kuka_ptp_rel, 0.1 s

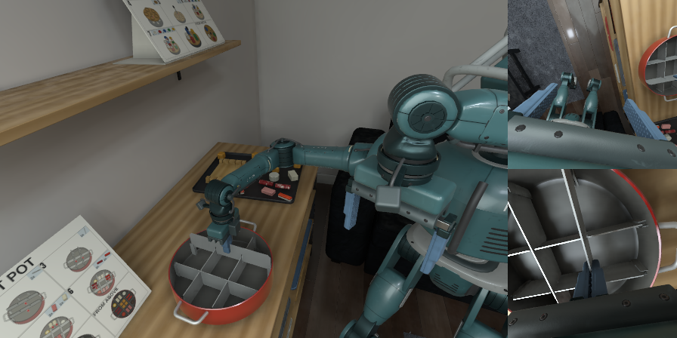R joints 65 73 -62 89 -97 94 77, 445 -472 84, 0 0 -100, -90 -44 0, 2. L joints 143 -4 -114 61 -32 98 -123, 413 -52 402, 0 0 -100, 0 -100 0, 110. Torso joints 318. Base. Camera 751 61 725, -54 -67 -52, -75 65 -6

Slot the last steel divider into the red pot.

R: PTP_REL {A1 -0.70, A2 -0.02, A3 -0.27, A4 -0.08, A5 -0.17, A6 -0.97, A7 -0.03}
R: GRIP(0.0)
